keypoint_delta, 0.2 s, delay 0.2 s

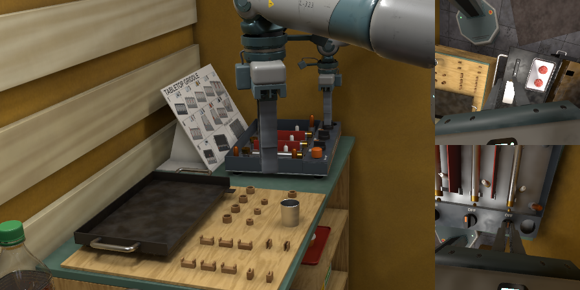R 339 577 1967, 0 100 0, 28 0 96, 11. L 62 328 909, 0 100 -1, 3 -1 -100, 28. Base. Camera 1528, -2 31 95, 100 6 0

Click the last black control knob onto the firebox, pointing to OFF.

R500500500496500485504501514 L500500500 B500500500
